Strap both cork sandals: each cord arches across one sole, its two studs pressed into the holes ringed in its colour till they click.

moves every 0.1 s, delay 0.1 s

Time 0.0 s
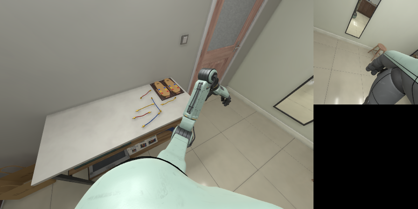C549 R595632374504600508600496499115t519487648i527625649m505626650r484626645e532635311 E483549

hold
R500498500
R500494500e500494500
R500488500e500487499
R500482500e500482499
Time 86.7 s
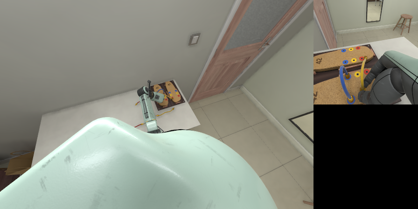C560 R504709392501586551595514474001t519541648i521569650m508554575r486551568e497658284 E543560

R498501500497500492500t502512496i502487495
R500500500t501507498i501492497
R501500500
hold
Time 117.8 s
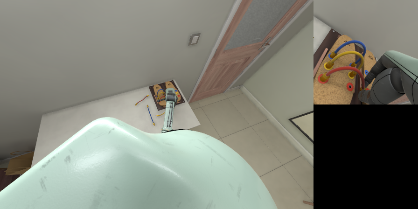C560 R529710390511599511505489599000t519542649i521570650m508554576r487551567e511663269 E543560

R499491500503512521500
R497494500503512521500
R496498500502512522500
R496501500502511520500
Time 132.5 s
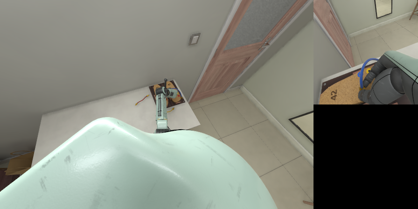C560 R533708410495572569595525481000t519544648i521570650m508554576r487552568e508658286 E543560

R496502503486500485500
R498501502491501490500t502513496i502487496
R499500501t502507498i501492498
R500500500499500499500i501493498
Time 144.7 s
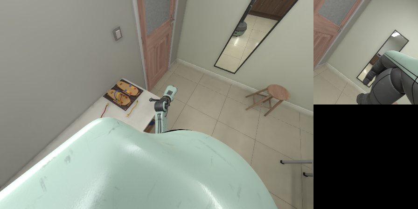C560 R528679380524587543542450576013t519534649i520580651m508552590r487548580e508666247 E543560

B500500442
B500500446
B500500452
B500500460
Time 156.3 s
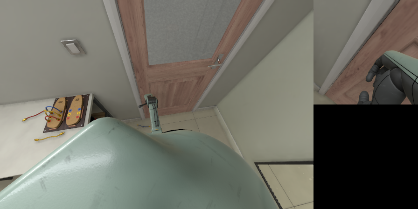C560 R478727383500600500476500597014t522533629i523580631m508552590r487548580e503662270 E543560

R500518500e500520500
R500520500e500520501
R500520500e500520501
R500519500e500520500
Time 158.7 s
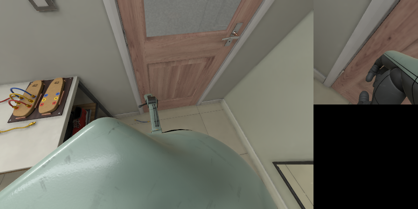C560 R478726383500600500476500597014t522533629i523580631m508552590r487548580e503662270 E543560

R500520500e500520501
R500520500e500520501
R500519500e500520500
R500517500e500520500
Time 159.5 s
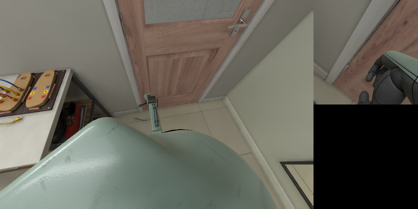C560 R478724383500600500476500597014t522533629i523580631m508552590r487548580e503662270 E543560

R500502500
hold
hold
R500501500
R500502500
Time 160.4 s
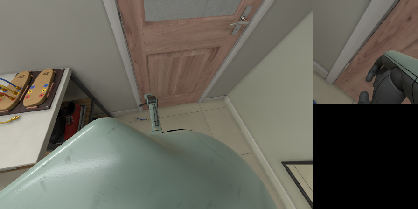C560 R478725383500600500476500597014t522533629i523580631m508552590r487548580e503662270 E543560

R500520500e500519500
R500524500e500520500
R500525500e500520501
R500521500e500520500
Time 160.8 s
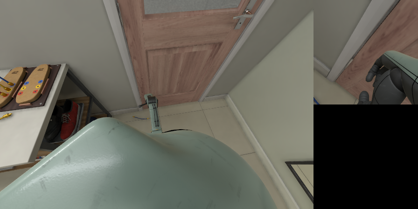C560 R478726383500600500476500597014t522533629i523580631m508552590r487548580e503662270 E543560

R500520500e500520500
R500521500e500520500
R500519500e500520500
R500519500e500520500
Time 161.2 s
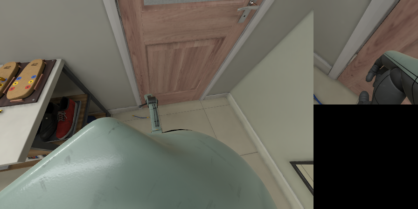C560 R478727383500600500476500597014t522533629i523580631m508552590r487548580e503662270 E543560

R500521499e500520500
R500520499e500520500
R500518500e500520500
R500520500e500520501
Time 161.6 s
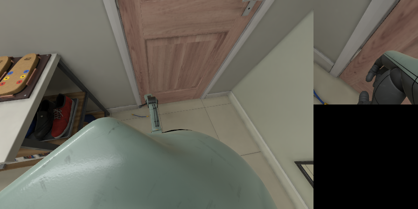C560 R478726383500600500476500597014t522533629i523580631m508552590r487548580e503662270 E543560

R500520500e500520501
R500519500e500520500
R500520500e500520501
R500520500e500520500
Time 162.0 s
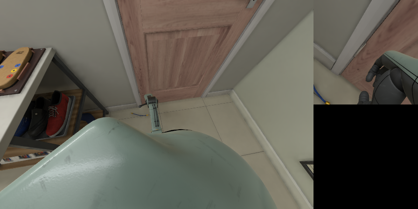C560 R478726383500600500476500597014t522533629i523580631m508552590r487548580e503662270 E543560

R500519500e500520500
R500520500e500520500
R500519500e500520500
R500519500e500520500
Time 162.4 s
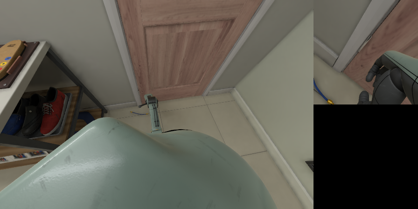C560 R478727383500600500476500597014t522533629i523580631m508552590r487548580e503662270 E543560

R500520500e500520500
R500520500e500520500
R500521500e500520501
R500520500e500520500
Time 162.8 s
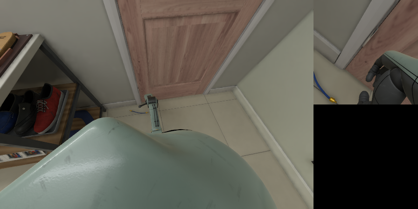C560 R478726383500600500476500597014t522533629i523580631m508552590r487548580e503662270 E543560

R500519500e500520500
R500519500e500520500
R500520500e500520500
R500520500e500520500
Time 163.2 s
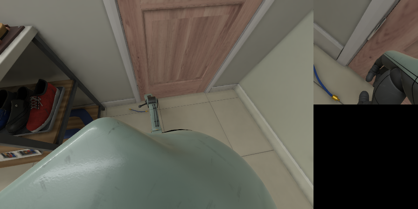C560 R478726383500600500476500597014t522533629i523580631m508552590r487548580e503662270 E543560

R500518500e500520500
R500514500e500520500
R500510500e500516500
R500506500e500509500
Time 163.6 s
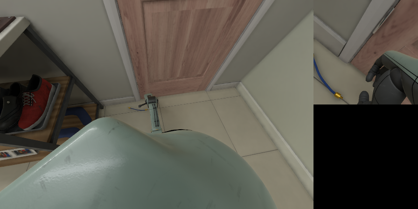C560 R478725383500600500476500597014t522533629i523580631m508552590r487548580e503662270 E543560

R500503500
hold
hold
hold
R496513499
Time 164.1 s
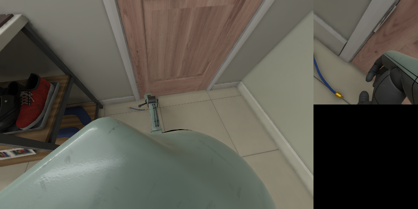C560 R478725383500600500476500597014t522533629i523580631m508552590r487548580e503663270 E543560

R491526499500499500500
R489533498
R489534498
R490536498
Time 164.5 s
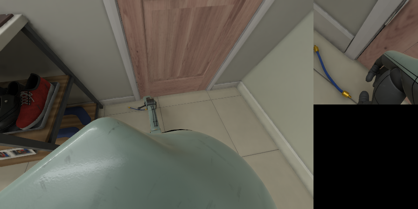C560 R474736383500600500475500597014t522533629i523580631m508552590r487548580e503662272 E543560

R491536499500499500500
R495534499
R498530500
R500521499
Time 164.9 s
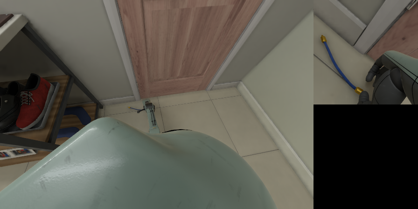C560 R471752382500600499474501597014t522533629i523580631m508552590r487548580e501661277 E543560

R500512500
R500508500
R500506500
hold
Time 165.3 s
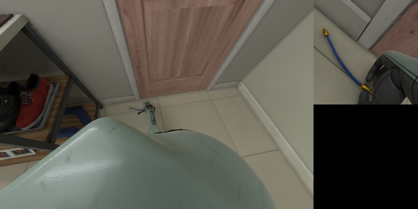C560 R471757382500600500474500597014t522533629i523580631m508552590r487548580e500659280 E543560

R500501500
hold
hold
R500500500500498500500
R500501500500497500500t500502500i500498500
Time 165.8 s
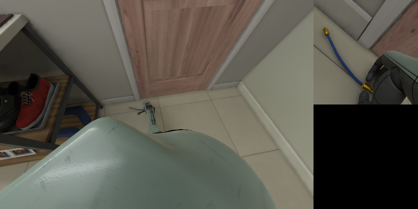C560 R471758382500600500474500597014t522533629i523580631m508552590r487548580e500659281 E543560

R500501500500498500500t500505500i500495500
hold
Ri501495500
Ri501495500
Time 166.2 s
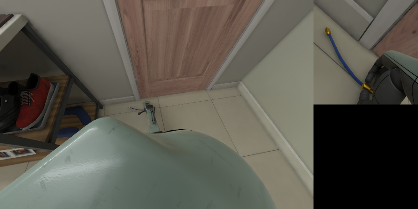C560 R471758383500600500471500596008t522537629i523576631m508552590r487548580e500659281 E543560

R500500499t500501500i501495500
Rt500502500i500495500
Rt500503500i500495500
Rt500499499i500499499
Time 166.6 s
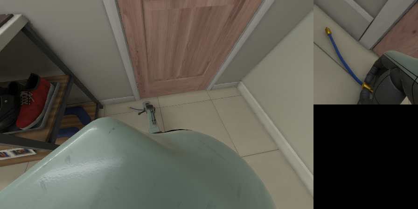C560 R471758382500600500471500596004t522538629i524571631m508552590r487548580e500659281 E543560

Rt500502498i500498498m500500499r500500498
Rt501504497i501495497m500499496r500500496
Rt501506497
Ri501495498m500500496r500500496
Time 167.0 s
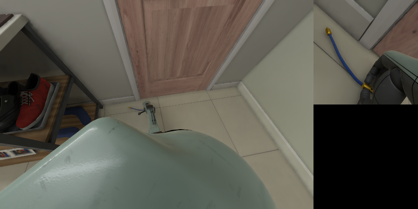C560 R471758382500600500471500596003t522539628i524569630m508552588r487548578e500659281 E543560

R500497500t500506498i501494498m500500496r500500497
R500494500m500500496r500500497
R500492500m500500496r500500497
R500490500
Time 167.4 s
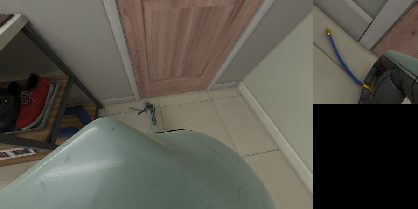C560 R471757382500600500471500596001t522539628i525568630m508552583r487548574e500659280 E543560

R500488500t501506498m500500496r500501497
R500489500
R500494500m500501497r500501497
R500498500
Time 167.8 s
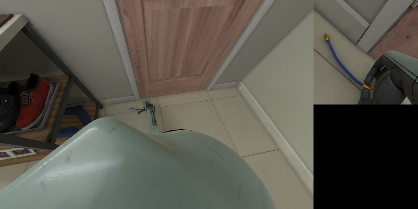C560 R471752382500600500471500596001t522540628i524568630m508552578r487549570e501660277 E543560

Ri501494497m500502499r500501498
hold
R498498500m500501499r499502499
R490490500501500496500
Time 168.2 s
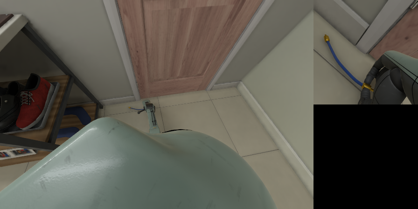C560 R471751382500600500471500596002t522540628i524568630m508554576r487551567e501661277 E543560

R480481500502501490500
R473472500504502487500
R470466499504502485500
R471463499504502485500
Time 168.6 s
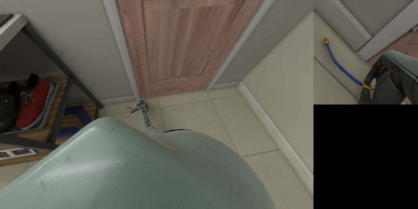C560 R462742382515599504473500596002t522540628i524568630m508554576r486552567e497661275 E543560

R474460499504502485500
R480457499503502486500
R485455498503502488500
R491454497503502490500
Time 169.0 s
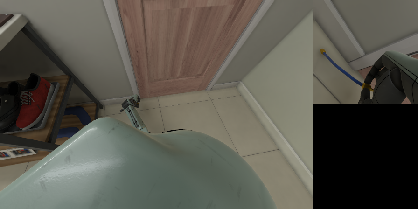C560 R453723382536593509477499597002t522540628i524568630m508554576r486552567e489660275 E543560

R496452496503502492500
R500452492503502493500
R502453489504501494500
R504454486506500495500
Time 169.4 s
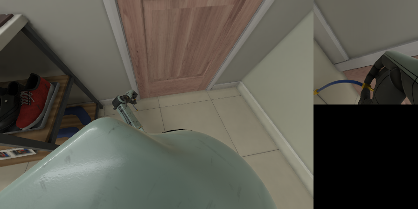C560 R452701379547587514479496598002t522540628i524568630m508554576r486552567e486659274 E543560

R505455484507500496500
R507456483507500497500
R509456483507500497500
R512457482507499498500
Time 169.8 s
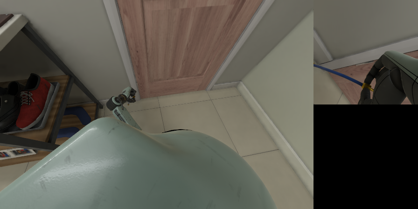C560 R455681372550583524479485597002t522540628i524568630m508554576r486552567e488661268 E543560

R513458482507499499500
R513465484506500499500
R511474488504500500500
R506486494502499500500t502506499
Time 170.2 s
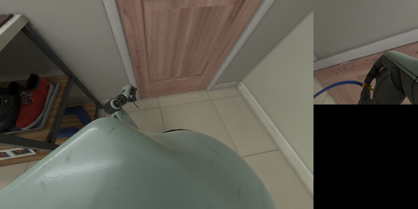C560 R460664365551580533478475594002t522540628i524568630m508554576r486552567e492663262 E543560

hold
hold
hold
hold
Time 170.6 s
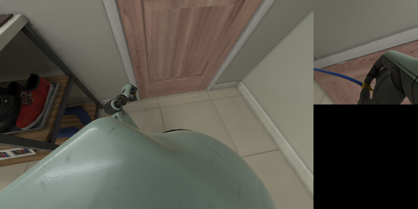C560 R461661364550579534477474594003t522539629i524568630m508554576r486552567e492664261 E543560

hold
hold
hold
hold
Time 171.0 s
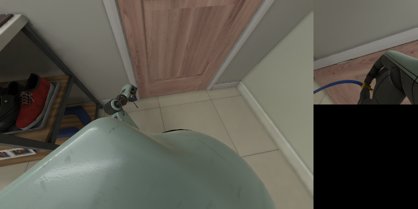C560 R461661364550579534477474594003t522539629i524568630m508554576r486552567e492664261 E543560

R500498500
R500495500e500494500
R500491500e500490499
R500488500e500487499
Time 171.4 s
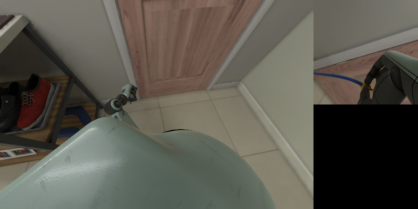C560 R461661365550579534477474594003t522539629i524568630m508554576r486552567e492664261 E543560

R500486500e500485500
R500482500e500482500
R500479500e500480500
R500477500e499479501
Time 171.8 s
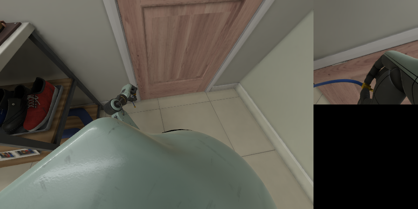C560 R461661365550579534477474594003t522539629i524568630m508554576r486552567e492665261 E543560

R500475500e498479502
R500476500e499480501
R500479500e500480500
R500480500e500480500
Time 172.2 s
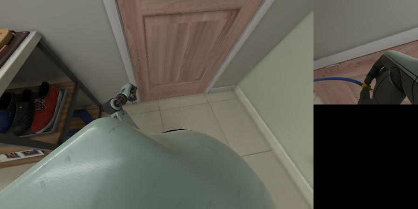C560 R461660365550579534477474594003t522539629i524568630m508554576r486552567e492665262 E543560

R500480500e500480500
R500479500e500480500
R500480500e500480500
R500480500e500480500
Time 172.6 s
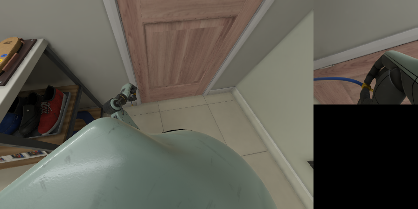C560 R461660365550579534477474594003t522539629i524568630m508554576r486552567e492665262 E543560

R500481500e500480499
R500480500e500480500
R500480500e500480500
R500480500e500480499
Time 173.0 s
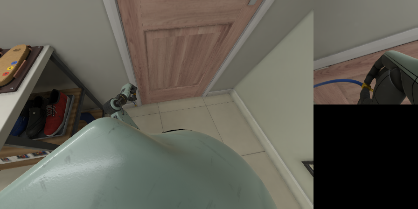C560 R461660365550579534477474594003t522539629i524568630m508554576r486552567e492665262 E543560

R500479500e500480500
R500480500e500480500
R500481500e500480500
R500481500e500480499
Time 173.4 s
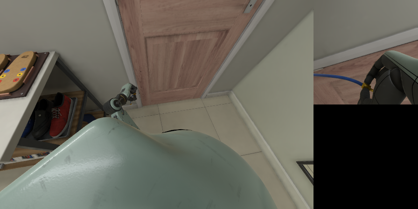C560 R461660365550579534477474594003t522539629i524568630m508554576r486552567e492665262 E543560

R500479500e500480500
R500479499e500480500
R500480499e500480500
R500481500e500480500
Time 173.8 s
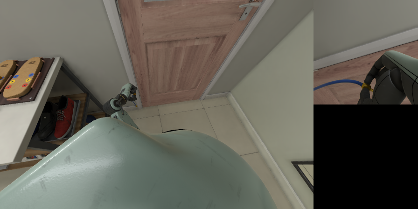C560 R461660364550579534477474594003t522539629i524568630m508554576r486552567e492665262 E543560

R500481500e500480500
R501479500e500480500
R501479500e500480500
R500479500e499480500
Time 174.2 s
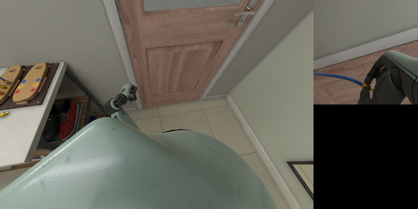C560 R461660364550579534477474594003t522539629i524568630m508554576r486552567e492665262 E543560

R500481500e500480500
R500480500e500480500
R500480500e500480500
R500480500e499480500
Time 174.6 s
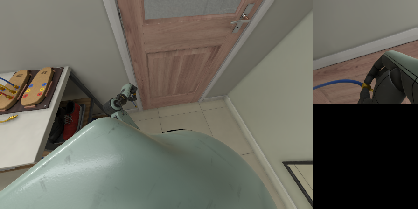C560 R461660364550579534477474594003t522539629i524568630m508554576r486552567e492665262 E543560

R500480500e500480500
R500481500e500480500
R500480500e500480500
R500480500e500480500
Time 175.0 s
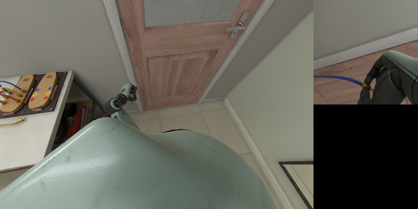C560 R461660364550579534477474594003t522539629i524568630m508554576r486552567e492665262 E543560

R500480500e500480500
R500480500e500480500
R500479500e500480500
R500480500e500480500
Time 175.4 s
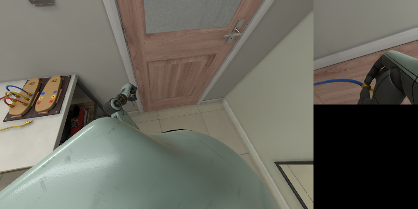C560 R461660364550579534477474594003t522539629i524568630m508554576r486552567e492665262 E543560

R500483500e501480499
R500486500e502480498
R500488500e501485498
R500492499e500491499
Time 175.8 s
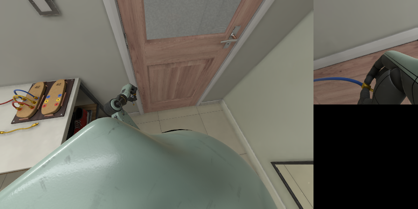C560 R461661365550579534477474594003t522539629i524568630m508554576r486552567e492665261 E543560

R500495499e500496500
hold
hold
hold
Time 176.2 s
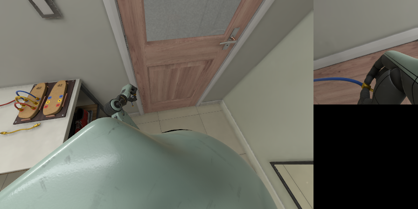C560 R461662364550579534477474594003t522539629i524568630m508554576r486552567e492664261 E543560

hold
hold
R500497500e500496500
R500492500e500492500
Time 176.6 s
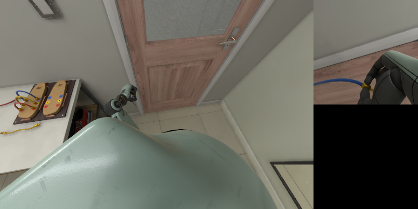C560 R461661364550579534477474594003t522539629i524568630m508554576r486552567e492664261 E543560

R500488500e500488500
R500485500e500485500
R500481500e500482500
R501478500e499480501
